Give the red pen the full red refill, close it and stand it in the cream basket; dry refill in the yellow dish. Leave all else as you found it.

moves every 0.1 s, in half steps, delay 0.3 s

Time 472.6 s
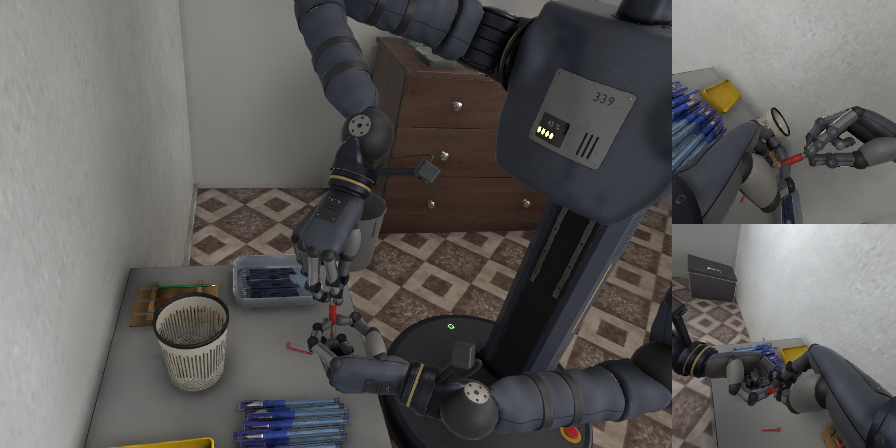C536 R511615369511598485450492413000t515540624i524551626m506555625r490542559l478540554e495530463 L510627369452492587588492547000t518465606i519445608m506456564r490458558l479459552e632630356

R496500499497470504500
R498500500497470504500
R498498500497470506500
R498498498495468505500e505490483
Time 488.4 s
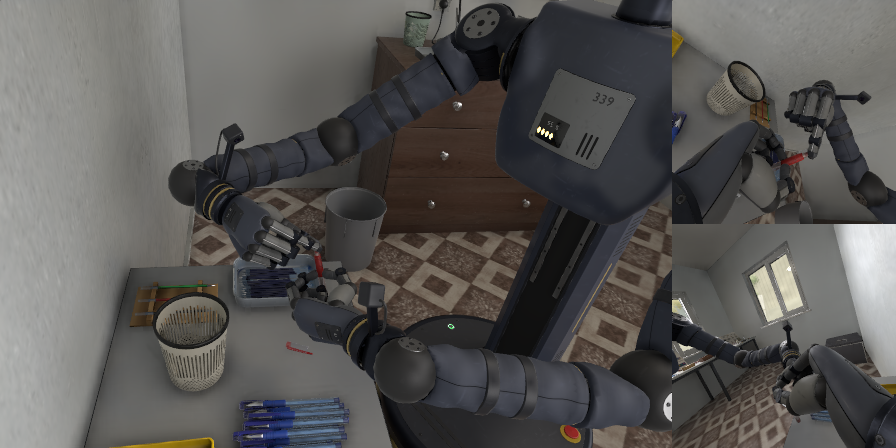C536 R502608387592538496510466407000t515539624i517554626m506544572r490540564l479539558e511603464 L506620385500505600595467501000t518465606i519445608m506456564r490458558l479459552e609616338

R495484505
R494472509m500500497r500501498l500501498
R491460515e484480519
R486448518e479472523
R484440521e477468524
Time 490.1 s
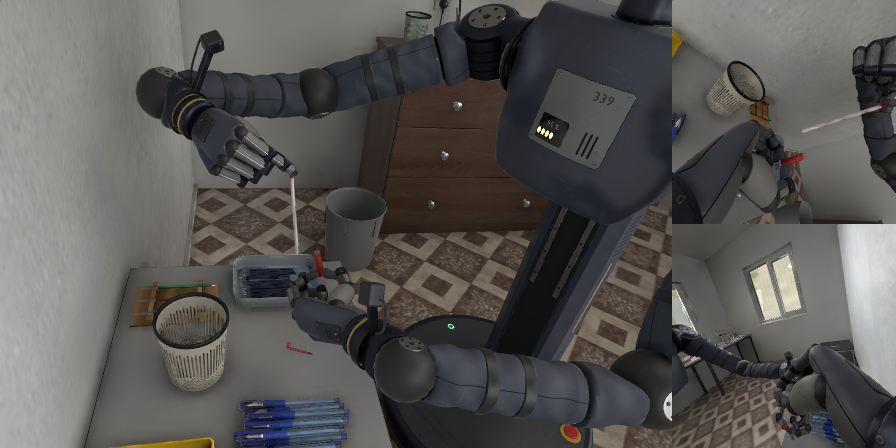C536 R491581389586551495513468406000t515539624i516554626m506544566r490541559l478540553e498582468 L506620386500505600595467501000t518465606i519445608m506456564r490458558l479459552e610616338

R476564410502508555500 L520508492496484501500e543508488
R477568414501508557500 L522508492496484501500
R479572417500508557500 L526508493495484503500
R480576421500510557500 L526510491495482503500
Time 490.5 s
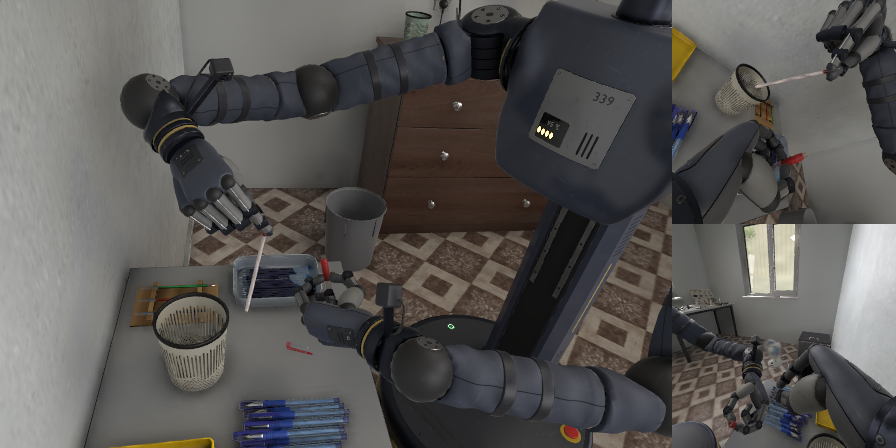C536 R485593370564576493519475405000t515539624i516554626m506544566r490541559l478540553e497576454 L509621384493507600595469509000t518465606i519445608m506456564r490458558l479459552e616618337

R481580425500510557500 L526510491494482501500
R485584430500508557500 L526510491494482501500
R485590436499508559500 L526510491493482503500
R486590443498508557500 L526510491493482503500
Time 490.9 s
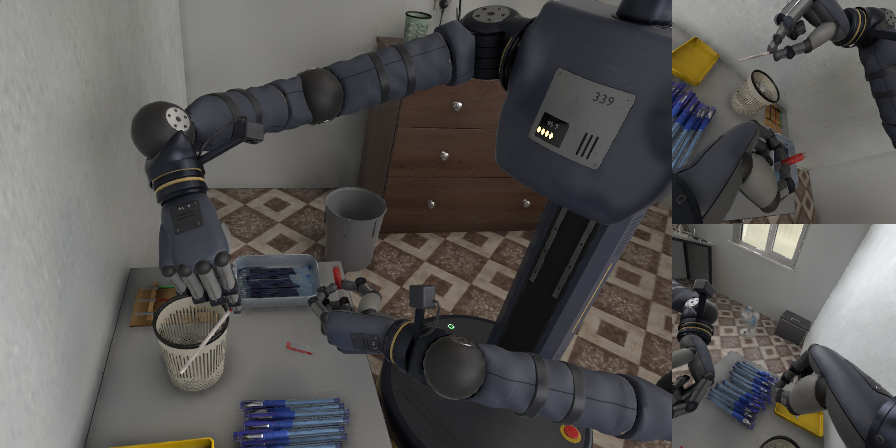C536 R478609352527596491522485404000t515539624i516554626m506544566r490541559l478540553e499575444 L514623382480511597593471522000t518465606i519445608m506456564r490458558l479459552e626620335

R489588451496508554500 L526510491493482503500
R491584460497508550500 L526508491495482503500
R492576466498506544500e531540473 L526508493496482501500
R495562475498504534500 L526508493496484501500
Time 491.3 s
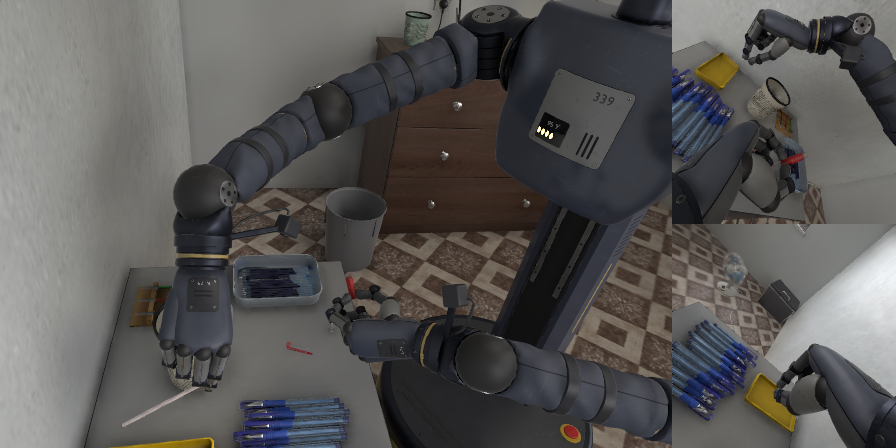C536 R473628338485599491521494402000t515539624i516554626m506544566r490541559l478540553e504579437 L519626380467515593589473536000t518465606i519445608m506456564r490458558l479459552e636621335

R499544484498504524500 L521510494494486501500
R500524490497502514500 L517508495496488501500
L513504496498492502500
R502502500500500502500 L507502497498494502500
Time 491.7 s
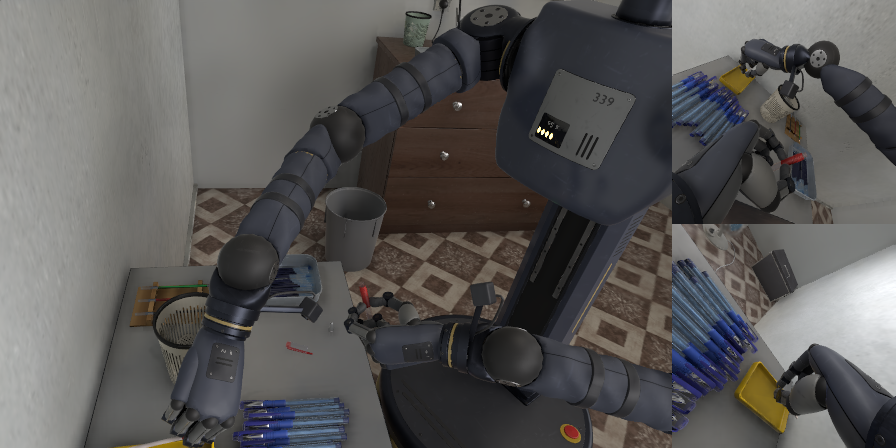C536 R470643330455589491518500402000t515539624i516554626m506544566r490541559l478540553e510586432 L524628378454518587584476549000t518465606i519445608m506456564r490458558l479459552e646623338

hold
hold
hold
R500508500
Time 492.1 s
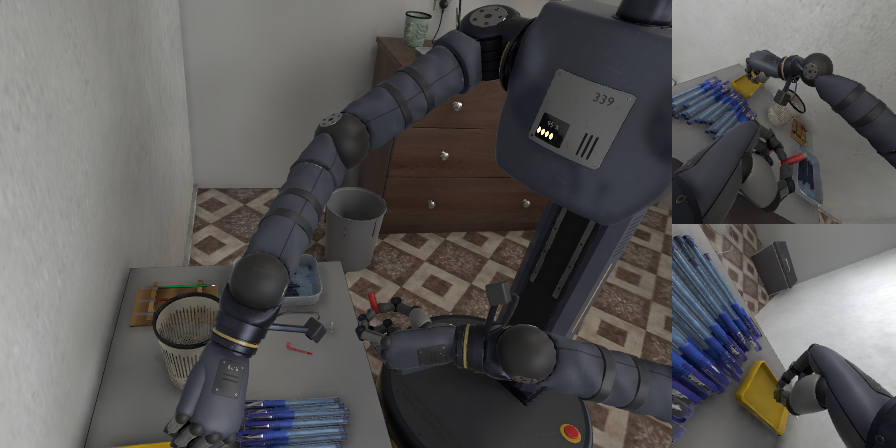C536 R469646329449586491517500401000t515539624i516554626m506544566r490541559l478540553e511587431 L527629376448520583581479555000t518465606i519445608m506456564r490458558l479459552e651625343

R498516500
R498526500
R498530500
R500532500
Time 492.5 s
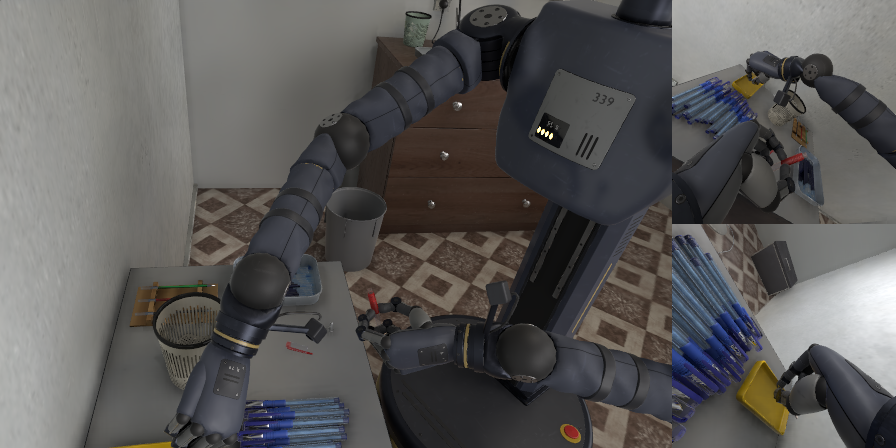C536 R470647329449585491517500401000t515539624i516554626m506544566r490541559l478540553e511588431 L527629376448520583580479556000t518465606i519445608m506456564r490458558l479459552e651625343

R502528500
R500522500
R498514500
R500506500
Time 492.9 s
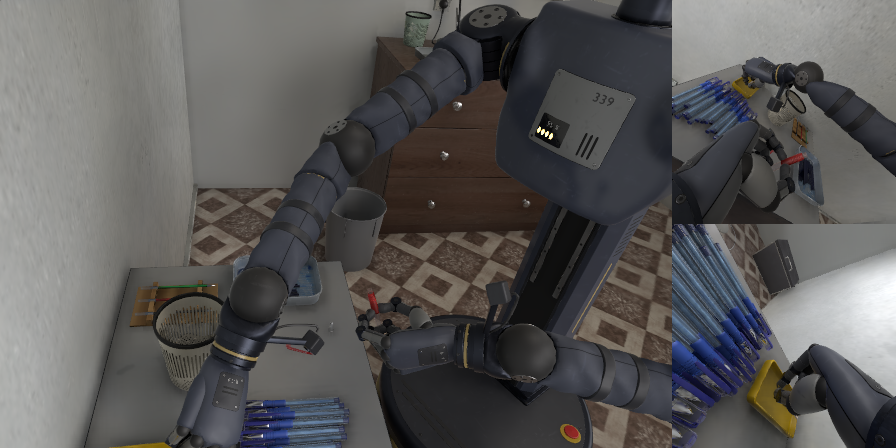C536 R469653329449586491517500401000t515539624i516554626m506544566r490541559l478540553e514589428 L527629376448520583580479556000t518465606i519445608m506456564r490458558l479459552e651625343

hold
hold
R500500500t501505499i501496499
Rt500502500i500499500
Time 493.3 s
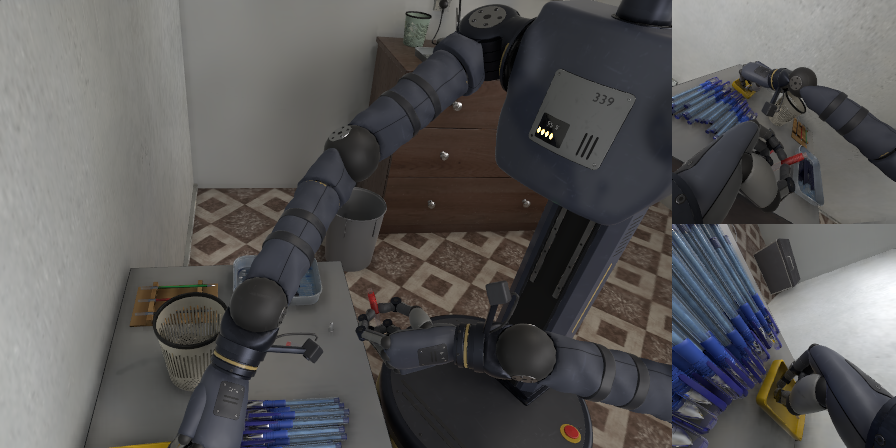C536 R469657329449586491517500401000t515539624i516554626m506544566r490541559l478540553e516591427 L527629376448520583580479556000t518465606i519445608m506456564r490458558l479459552e651625343

Rt500499500i500501500
Rt500497500i500502500
Rt500496499i500503499
Rt500496500i499504500
Ri499505500m500499503r500500502l500499502
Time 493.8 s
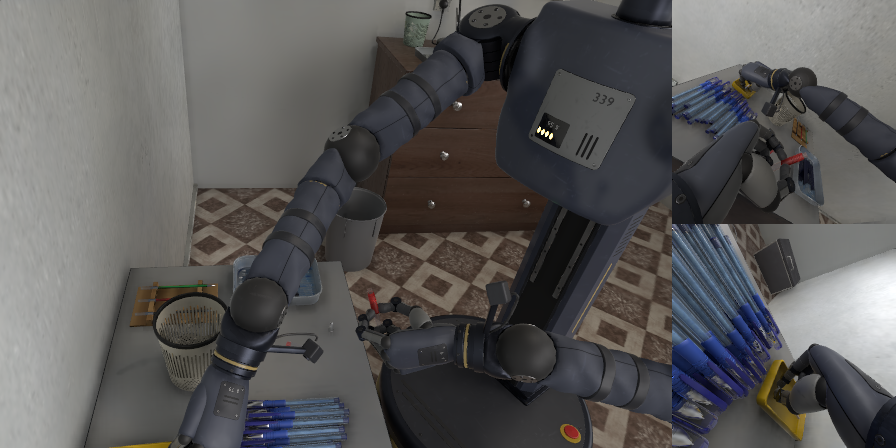C536 R469657329449586491517500401000t515538625i516555626m506544566r490541559l478540553e516591427 L527629376448520583580479556000t518465606i519445608m506456564r490458558l479459552e651625343

Rt500498500m500498504r500500503l500499504
Rm500498504r500500504
Rt500499500m500499503l501500504
R500498500m500500502r500500502l500500502
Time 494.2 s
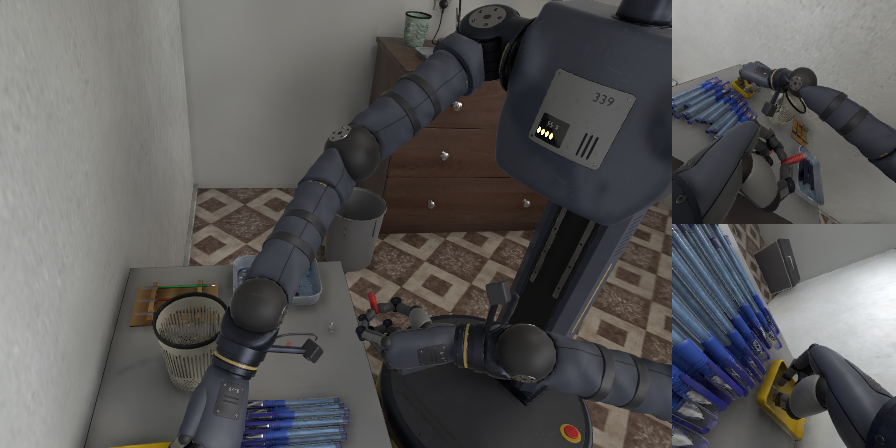C536 R469657329449586491517500401002t515534624i516559626m506544567r490541560l478540554e516591427 L527629376448520583580479556000t518465606i519445608m506456564r490458558l479459552e651625343

R500492500m500501502r500500502l500500502
R500482500
R500468502m500501502
R499456504r500499501
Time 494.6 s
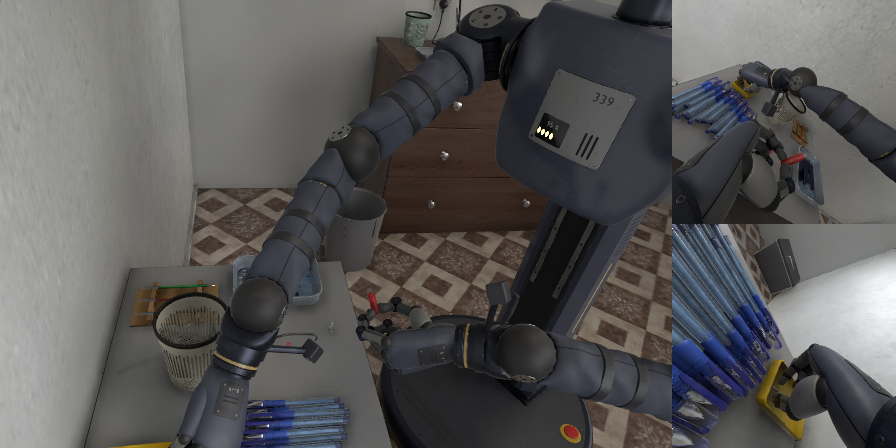C536 R469657329449586491517500401003t515533624i516561626m507542571r490541564l479539559e516590427 L527629376448520583580479556000t518465606i519445608m506456564r490458558l479459552e651625343

R495444513
R492434523500500500500
R485424538500500502500m500501501e458472553
R481418547500500502500
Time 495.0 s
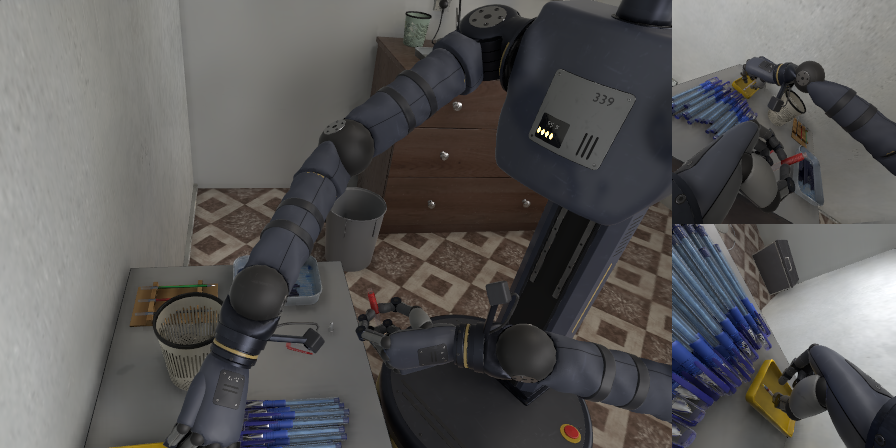C536 R469650329449585491517500401004t515533624i516561626m507543573r490541565l478539560e513589430 L527629376448520583580479556000t518465606i519445608m506456564r490458558l479459552e651625343

R479416559500500502500
R478416565500500502500
R474424572499500504500
R473430578499500504500
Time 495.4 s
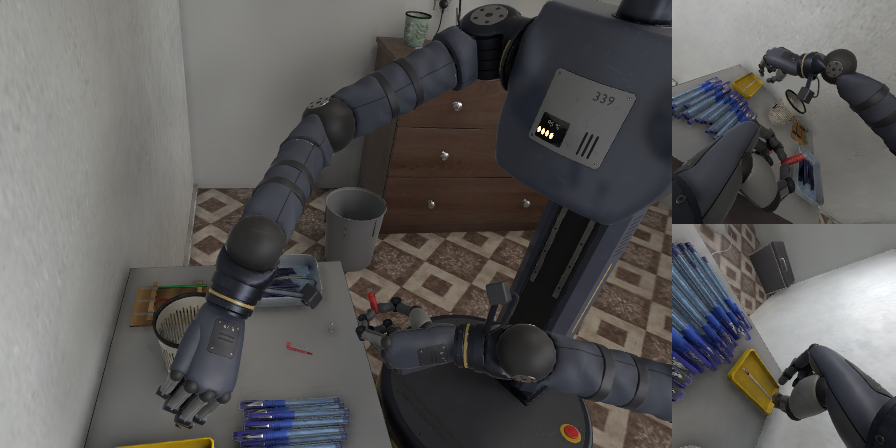C536 R466634337447585491517500401004t515533624i516561626m507544574r490540566l478539560e504584441 L527629376448520583580479556000t518465606i519445608m506456564r490458558l479459552e651624343

R474446587501500504500e478472583
R473464589501500504500e486476587
R475490591499500504500e494488586
R475510591499500504500
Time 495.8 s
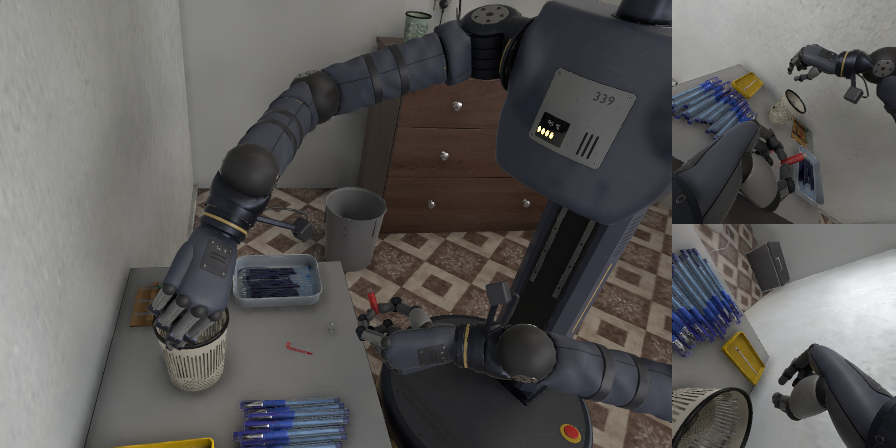C536 R461617352445583490517499401004t515533624i516561626m507544575r490540566l478539560e497578458 L527629376448520583580479555000t518465606i519445608m506456564r490458558l479459552e651624343

R479534592499500504500
R481550588499500504500
R485568583501500504500
R486578575501500504500e520510559
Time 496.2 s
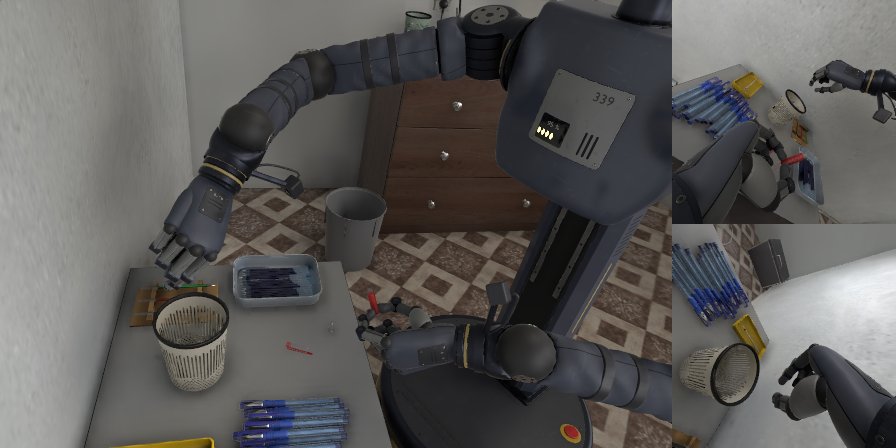C536 R455613372442581490517500401004t515533624i516561626m507544575r490540566l478539560e496575477 L527629376448520583580479555000t518465606i519445608m506456564r490458558l479459552e651625343

R487584567499500504500
R489582559
R493574550500500502500
R494562542
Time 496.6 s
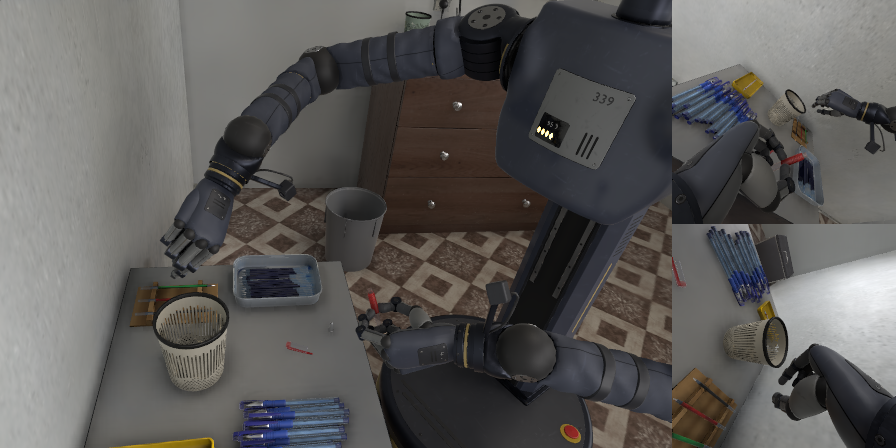C536 R452627390439579490517500401004t515533624i516561626m507544575r490540566l478539560e500578493 L527629376448520583580479555000t518465606i519445608m506456564r490458558l479459552e651625343

R496544530500500502500
R499528516
R499512506
R500502502
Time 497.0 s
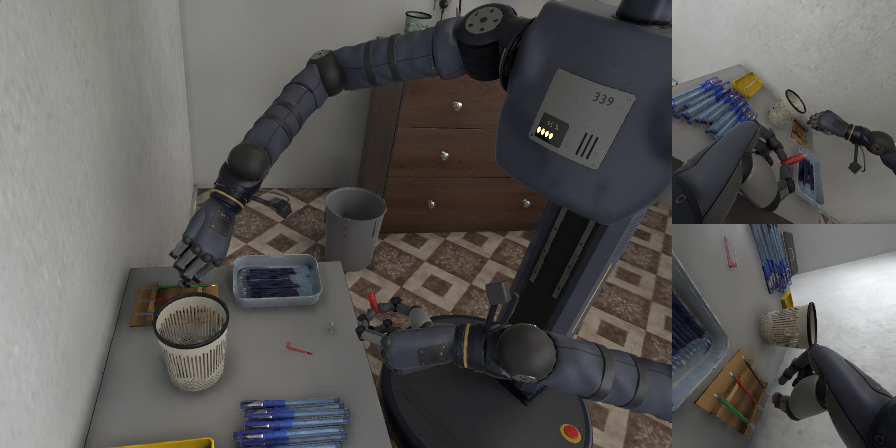C536 R449643402438577489517500401004t515533624i516561626m507544575r490540566l478539560e504582500 L527629376448520583580479556000t518465606i519445608m506456564r490458558l479459552e651625343

hold
hold
R502506498
R502516498e499502494
R502526498
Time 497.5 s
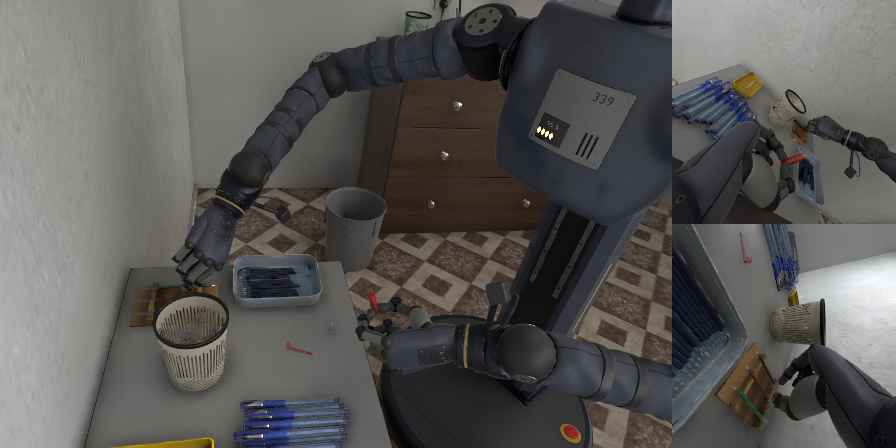C536 R449647404437577489517500401004t515533624i516561626m507544575r490540566l478539560e505583501 L527629376448520583580479556000t518465606i519445608m506456564r490458558l479459552e651625343

R504532499
R504532501
R500528500
R500520500
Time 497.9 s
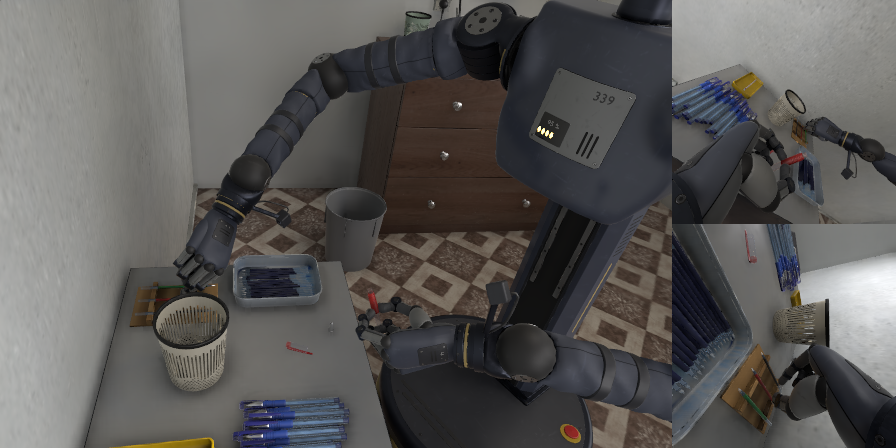C536 R450650404437577489517500401004t515533624i516561626m507544575r490540566l478539560e505584500 L527629376448520583580479556000t518465606i519445608m506456564r490458558l479459552e651624343

R502514500
R500508502
hold
hold
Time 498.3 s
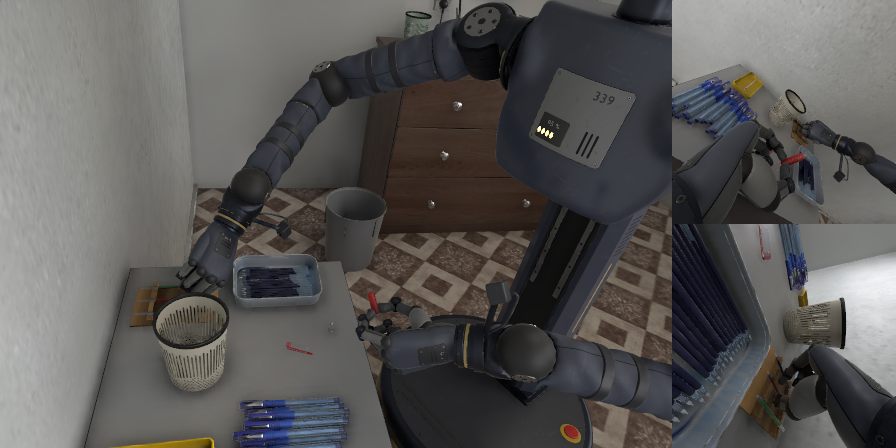C536 R450656404437577489517500402004t515533624i516561626m507544575r490540566l478539560e506587498 L527629376448520583580479556000t518465606i519445608m506456564r490458558l479459552e651624343

hold
Rt500505500i500494500
hold
Rt500505500i501493500
Rt500505500i501494499
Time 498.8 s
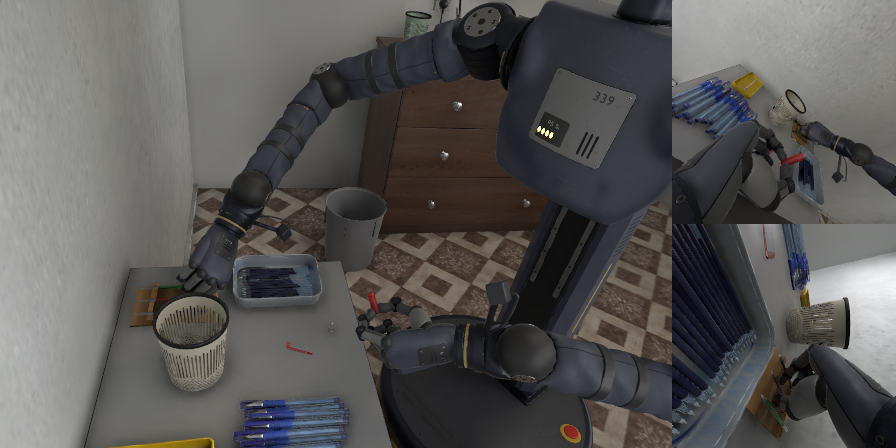C536 R450657404437577489517500401004t515533624i516561626m507544575r490540566l478539560e506587498 L527629376448520583580479556000t518465606i519445608m506456564r490458558l479459552e651624343

Rt500505500
Rt501503498i501495498m500500499
Rt501506497i501493497m500500497r500500498l501500498
Ri501493498r500500497
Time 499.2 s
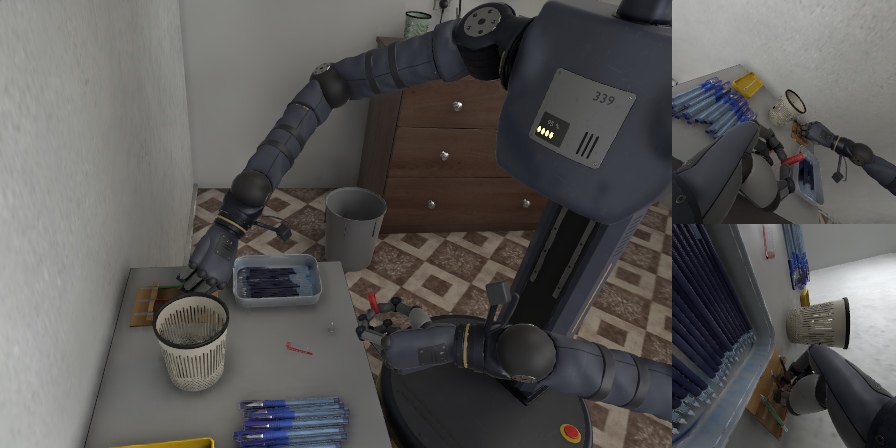C536 R450657404437577489517500401000t515538625i516554626m507544575r490540566l478539560e506587498 L527629376448520583580479556000t518465606i519445608m506456564r490458558l479459552e651624343

Rt501507498i501493498m500500497l501500497
R500496500m500500497r500500497
R500492498m500500497r500500497l500500498
R500486498
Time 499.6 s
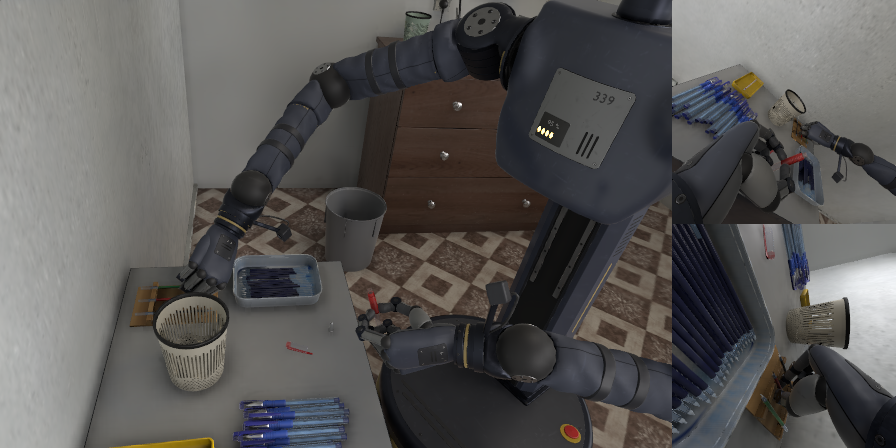C536 R450657404437577489517500401000t515538624i516553626m507544572r490540564l479539558e506587498 L527629376448520583580479556000t518465606i519445608m506456564r490458558l479459552e651624343

R500480500m500500497r500501498l500501498
R500470502e492480509
R502460500500500498500
R511450498499498486500r499501499l500500499
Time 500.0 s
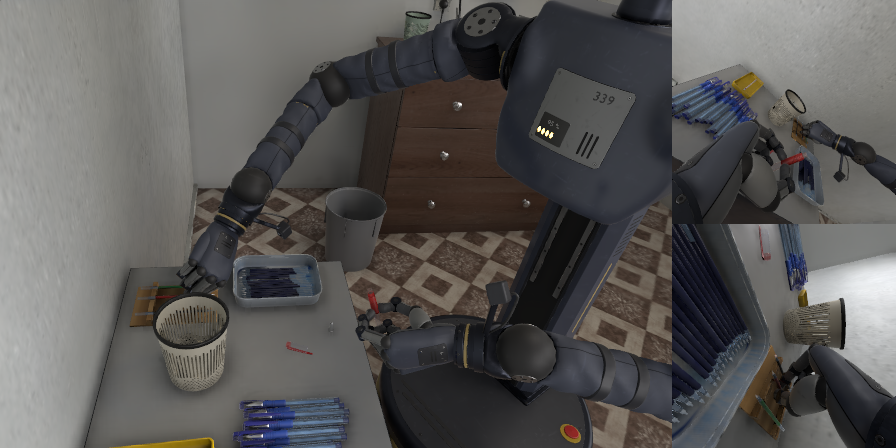C536 R450655404437577489517500401000t515538624i516553626m507544569r491540561l479539555e506587498 L527629376448520583580479556000t518465606i519445608m506456564r490458558l479459552e651624343

R521444498496496469500
R529440497492496454500 L498498500
R538436495492496444500e493474505 L496498501
R542432492490494435500 L491498504
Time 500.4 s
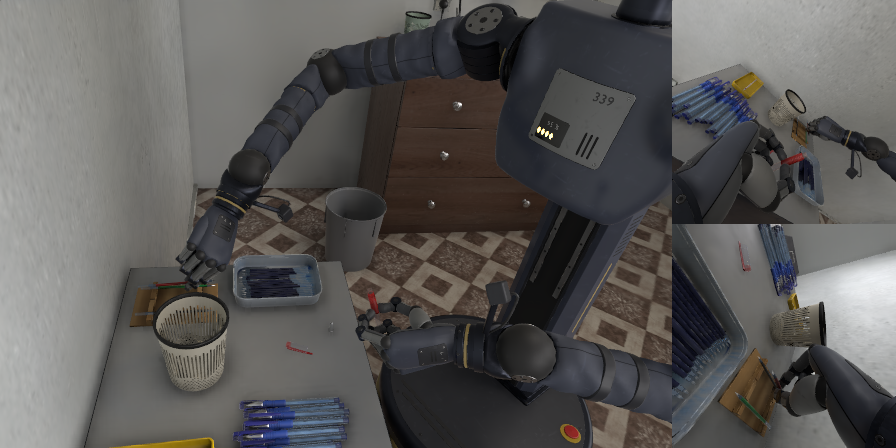C536 R452646403443581488518498402000t515538624i516553626m507544567r490541559l479540554e504581501 L527629376448520583580479556000t518465606i519445608m506456564r490458558l479459552e651625343

R547428488489492427500 L485498505
R549422487490492423500 L479498506
R549420487492492421500 L474498507
R548422485493492419500 L474498509
